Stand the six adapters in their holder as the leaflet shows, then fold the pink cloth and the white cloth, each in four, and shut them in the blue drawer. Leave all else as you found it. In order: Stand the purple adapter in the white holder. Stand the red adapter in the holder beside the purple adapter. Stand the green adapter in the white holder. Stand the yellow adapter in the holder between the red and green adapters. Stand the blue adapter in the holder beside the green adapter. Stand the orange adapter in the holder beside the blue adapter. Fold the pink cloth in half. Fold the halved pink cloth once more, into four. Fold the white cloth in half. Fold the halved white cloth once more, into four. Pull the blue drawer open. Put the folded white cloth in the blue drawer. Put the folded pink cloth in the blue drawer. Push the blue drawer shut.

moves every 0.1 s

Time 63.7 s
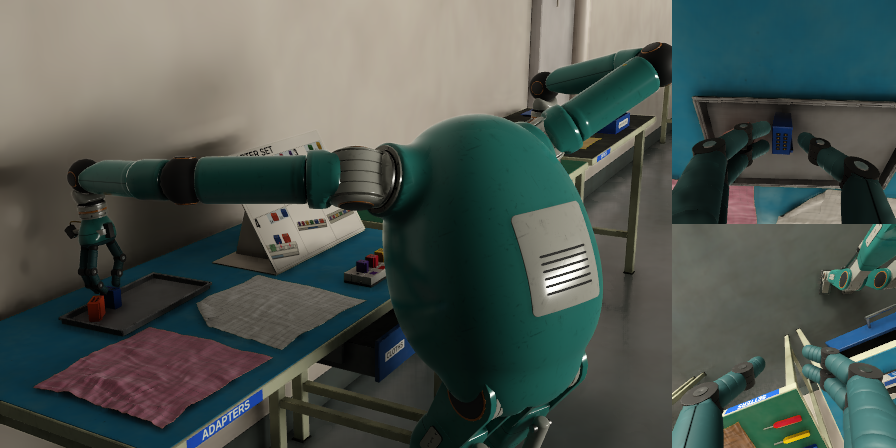C516 R627618777500600500419500441040t500471645i512528646m488528646e673542721 L376649690512599494548500588030t500524646i512477647m488477647e428584649

L500507500500501500500
hold
L500502500
L500500500t500495500i500505500m500505500
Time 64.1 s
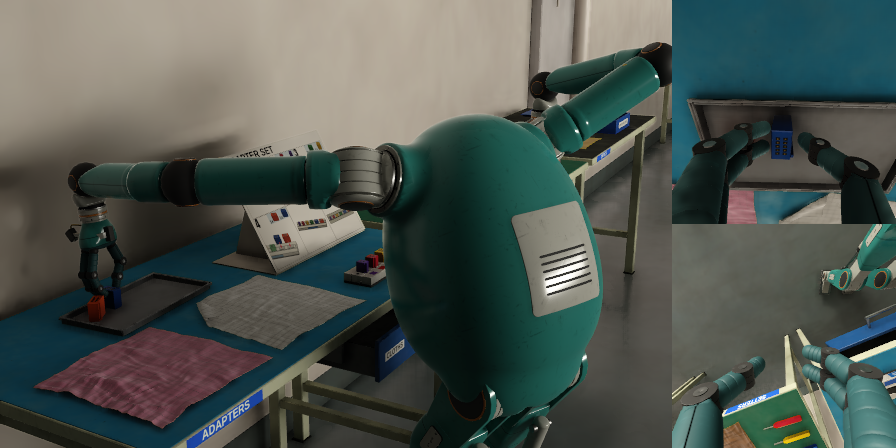C516 R627618777500600500419500441040t500471645i512528646m488528646e673542720 L376650690512599493549500587029t500524646i512478647m488477647e428585649

Li500506500m500506500
Lt500495500i500506500m500506500
Lt500495500i500506500m500506500
Lt500499500i500503500m500506500
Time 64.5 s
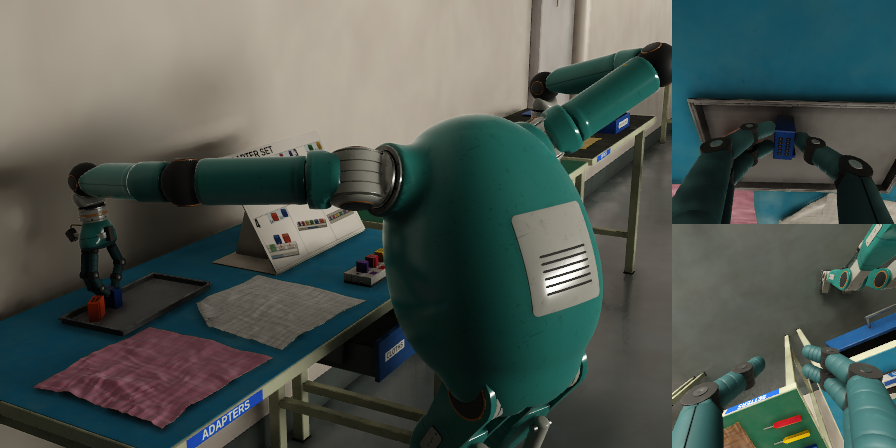C516 R627618777500600500419501441040t500471645i512528646m488528646e673542720 L376650690512599493549500587019t500519646i512483648m488482648e428585649

Lt500497499i500503499m500503499
Lt500493497i500505497m500505497
Lt500489496i500507497m500506497
L500499500t500490496
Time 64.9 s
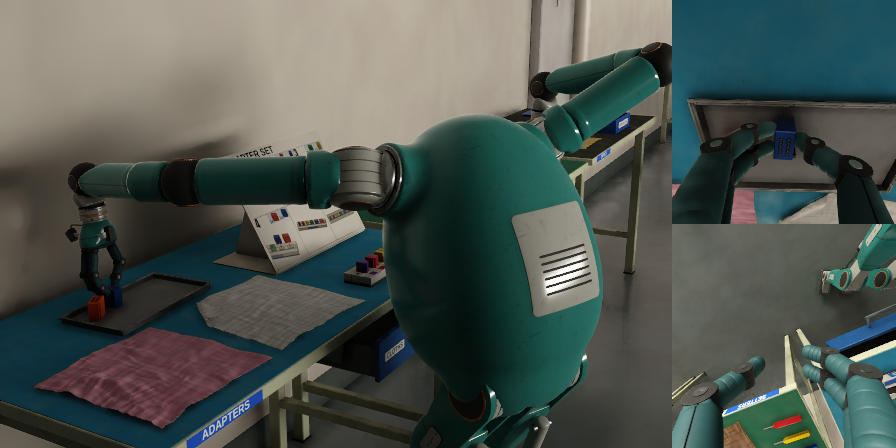C516 R627618777500600500419501441040t500471645i512528646m488528646e673542720 L376650690512599493549500587018t500518646i512484647m488483647e428585649

L500493500m500507498
L500485500
L500476500
L500471500
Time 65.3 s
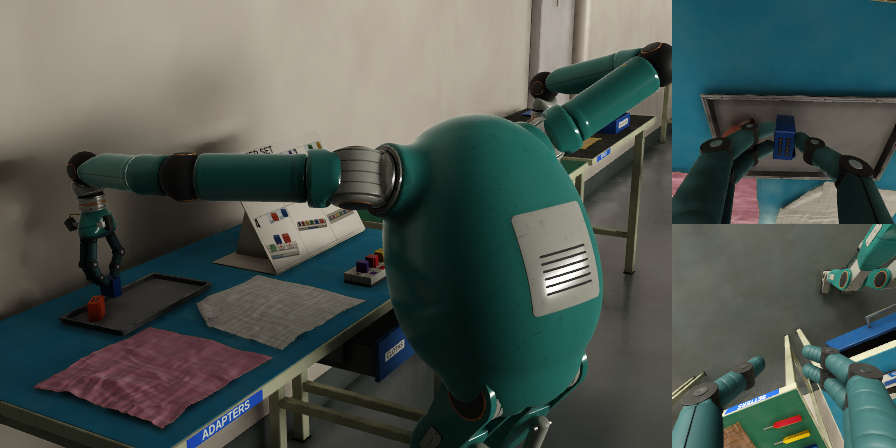C516 R627618777500600500419501441040t500471645i512528646m488528646e673542720 L376642690512599493549500587017t500518645i512484647m488483647e428582648

L500474500
L500482501
L500491501
hold
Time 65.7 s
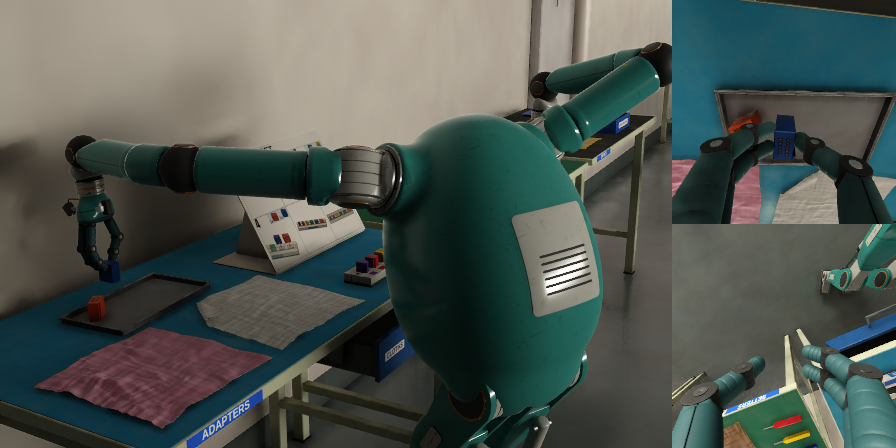C516 R627618777500600500419501441040t500471645i512528646m488528646e673542720 L376636691512599493549500587017t500518645i512484647m488483647e428578649

hold
L509499503500502500500
L519499506500504500500e499492481
L532498510501508500500
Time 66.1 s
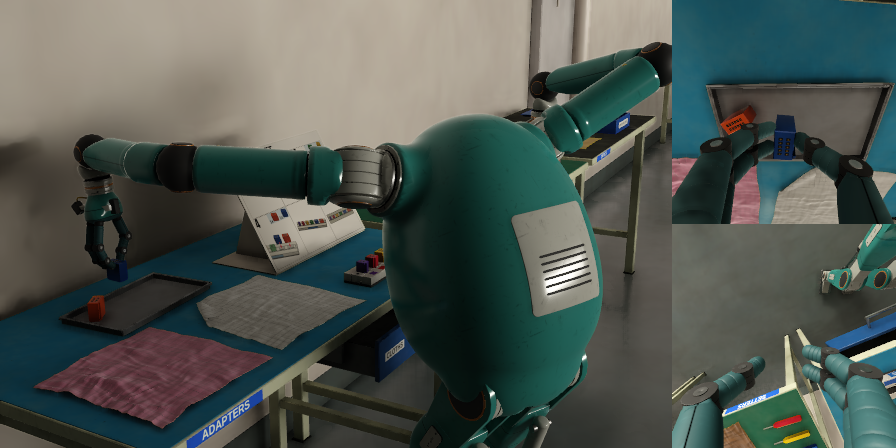C516 R627618777500600500419501441040t500471645i512528646m488528646e673542721 L381635692511599493552500585017t500518645i512484647m488483647e427577645

L543497514502511500500
L551497516502512501500
L556495518502513501500
L558495518502514500500
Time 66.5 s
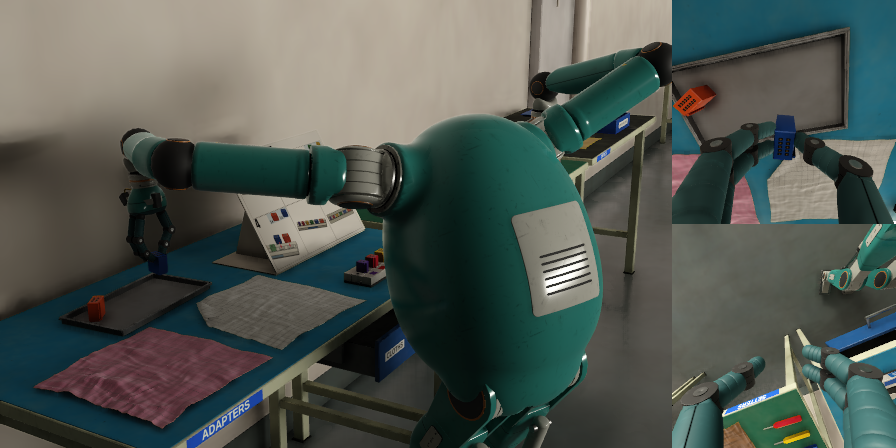C516 R627618777500600500419500441040t500471645i512528646m488528646e673542721 L404634699508599494568499574017t500518645i512484647m488483647e427573634

L558496518502515500500
L557496518502514501500
L558496519502514501500
L558496520502514500500
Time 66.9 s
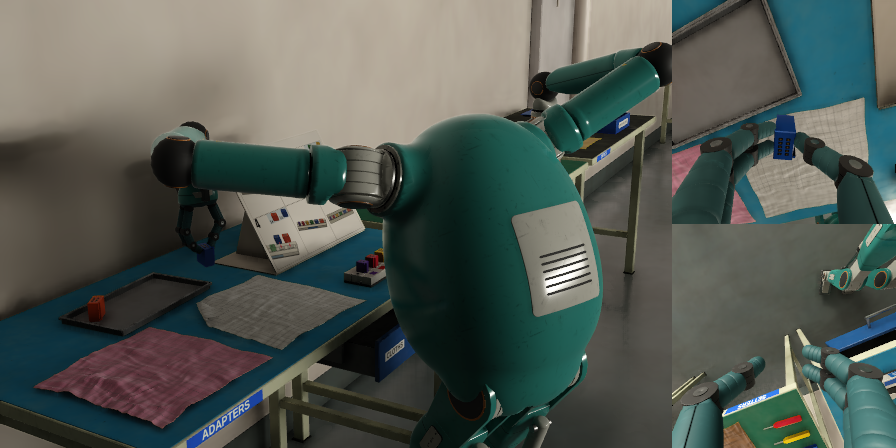C516 R627618777500600500419501441040t500471645i512528646m488528646e673542721 L429632707505600495582499557017t500518645i512484647m488483647e427572634

L556496520502514500500e500499519
L556497521501514501500e501499527
L556498523500515501500
L554499526500515501500
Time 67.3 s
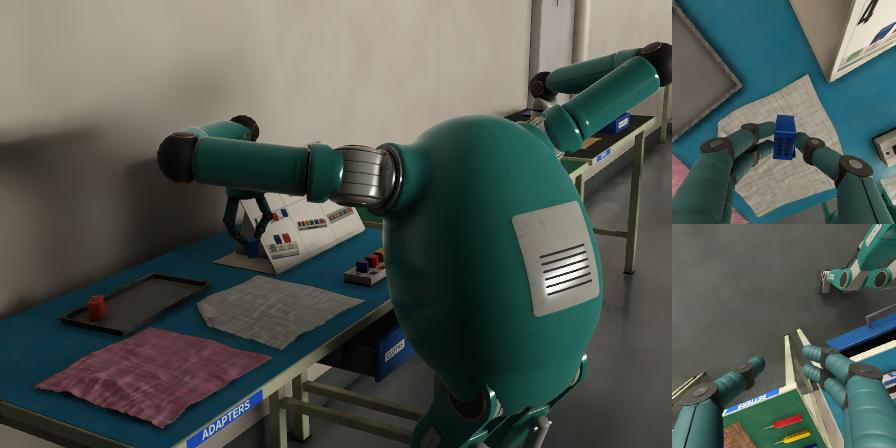C516 R627618777500600500419501441040t500471645i512528646m488528646e673542721 L453631716501600495592500538017t500518645i512484647m488483647e428572646

L554500527500514500500
L553500528499514500500
L552500529499515500500
L552501531499515500500e522502553
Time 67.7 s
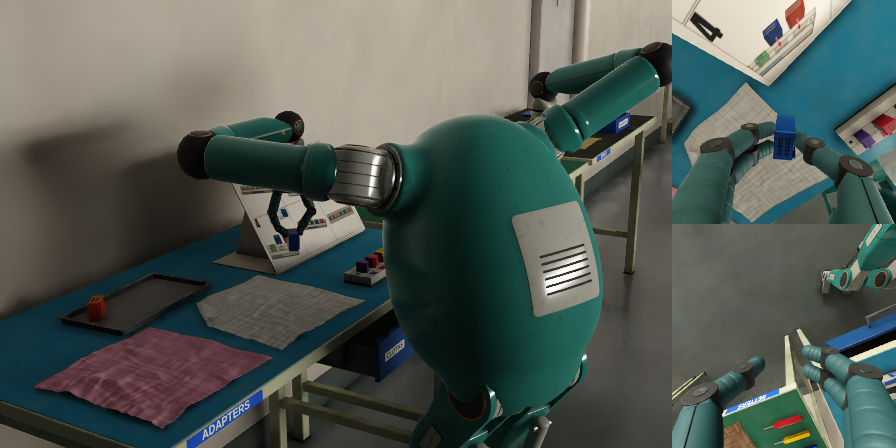C516 R627618777501600500419501441040t500471645i512528646m488528646e673542721 L476631728500600494599501517017t500518645i512484647m488483647e433576667

L551502531498514500500
L552502532498515500500
L551502532499515500500
L550502532499515500500
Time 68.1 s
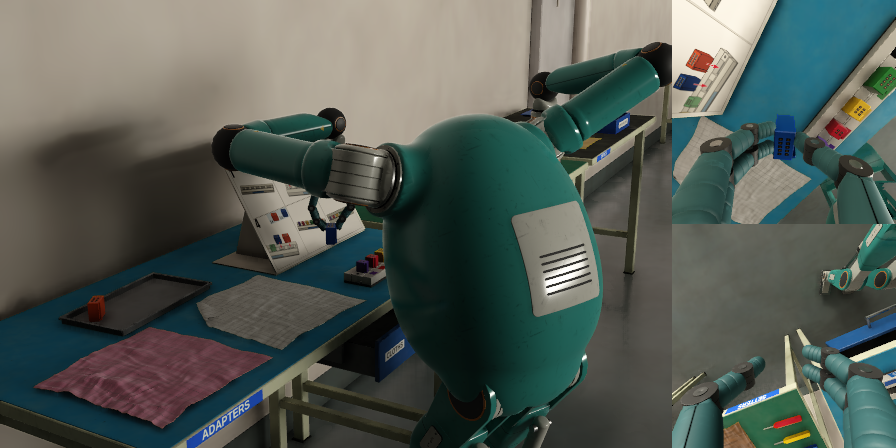C516 R627618777501600500419501441040t500471645i512528646m488528646e673542721 L498632742497600491600502495017t500518645i512484647m488483647e447577690

L550502532499515500500
L551503532499515500500
L550506531499515500500
L550509531499515500500
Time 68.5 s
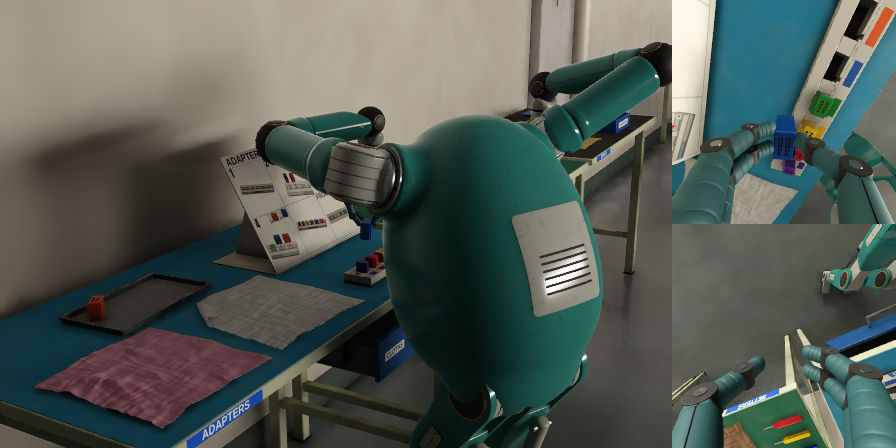C516 R627618777501600500419501441040t500471645i512528646m488528646e673542721 L520634756495599489596502472017t500518645i512484647m488483647e468578707

L548512530499515500500
L544518527500514500500
L537520523500512500500
L527517517500510499500
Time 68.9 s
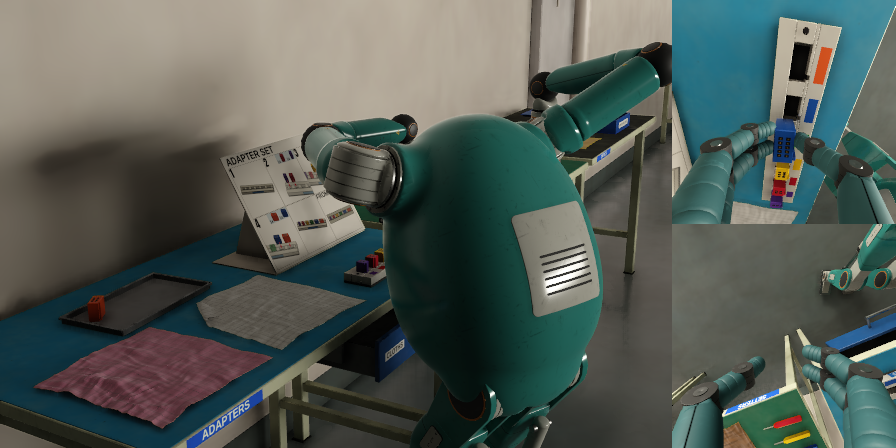C516 R627618777501600500419501441040t500471645i512528646m488528646e673542721 L538641767492599488589501454017t500518645i512484647m488483647e491581716

L517513511500506499500
L507507505501503500500
L502501502501501500500
hold
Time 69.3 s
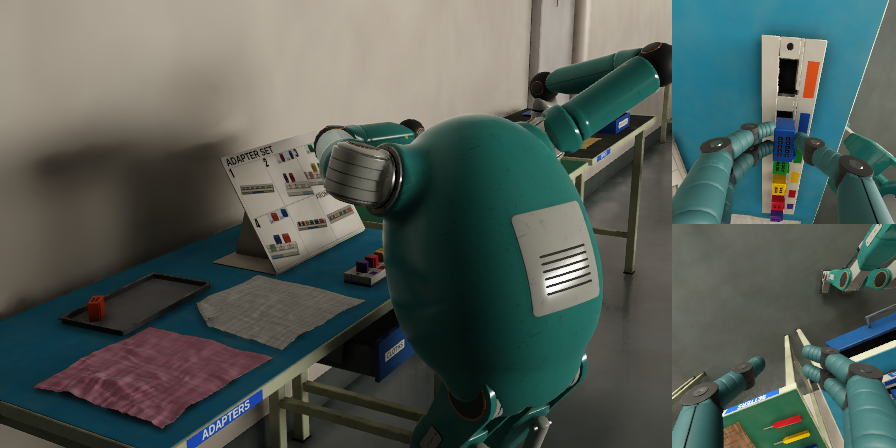C516 R627618777500600500419501441040t500471645i512528646m488528646e673542721 L541644769492599489587501450017t500518645i512484647m488483647e498582717

L500500500
hold
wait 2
L499499500503500498500
L499499500506500496500
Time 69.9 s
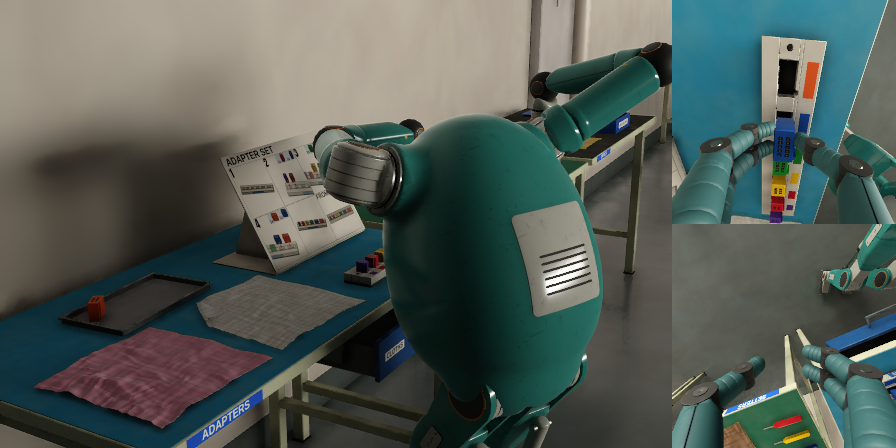C516 R627618777500600500419500441040t500471645i512528646m488528646e673542721 L541644769494599491587501450017t500518645i512484647m488483647e497583717

L499499500507500496500
L500500500507500496500
L500500500
hold
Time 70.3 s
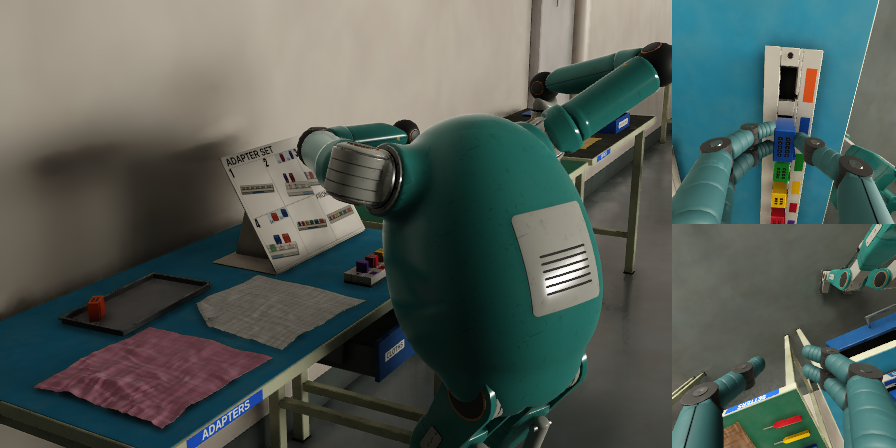C516 R627618777500600500419500441040t500471645i512528646m488528646e673542721 L541644769499600500587501450017t500518645i512484647m488483647e489583715

L500499500500500500500
hold
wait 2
L500503500
L500505500
